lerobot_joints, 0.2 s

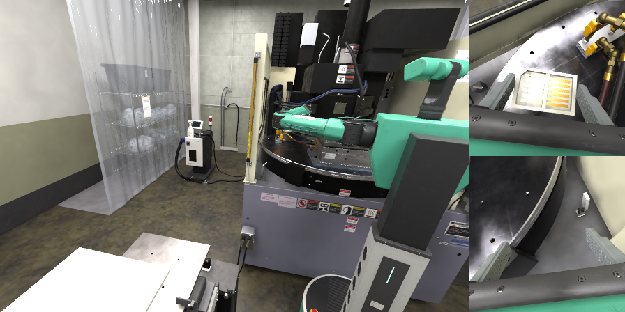R joints 19 44 -21 133 -148 81 38, 548 -248 1110, 70 17 -69, 16 -98 -8, 110. L joints 87 76 -82 92 -130 89 80, 604 672 1215, 26 58 -77, 91 -41 -1, 89. Torso joints 784. Base. Camera -1020 323 1544, 83 43 -35, 47 -88 5
{"right_j1.pos": 18.5, "right_j2.pos": 44.4, "right_j3.pos": -20.7, "right_j4.pos": 133.4, "right_j5.pos": -147.6, "right_j6.pos": 81.4, "right_j7.pos": 37.9, "right_grip.pos": 100, "left_j1.pos": 87.3, "left_j2.pos": 75.9, "left_j3.pos": -81.8, "left_j4.pos": 92.1, "left_j5.pos": -129.7, "left_j6.pos": 89.2, "left_j7.pos": 79.9, "left_grip.pos": 81, "t1.pos": 783.9, "forward.pos": 0.0, "left.pos": 0.0, "turn_left.pos": 0.0}

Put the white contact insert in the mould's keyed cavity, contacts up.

{"right_j1.pos": 18.6, "right_j2.pos": 44.4, "right_j3.pos": -20.8, "right_j4.pos": 133.4, "right_j5.pos": -147.6, "right_j6.pos": 81.4, "right_j7.pos": 37.9, "right_grip.pos": 100, "left_j1.pos": 88.3, "left_j2.pos": 79.4, "left_j3.pos": -80.1, "left_j4.pos": 98.3, "left_j5.pos": -126.9, "left_j6.pos": 87.2, "left_j7.pos": 73.1, "left_grip.pos": 72, "t1.pos": 783.9, "forward.pos": 0.2, "left.pos": -0.2, "turn_left.pos": 0.0}
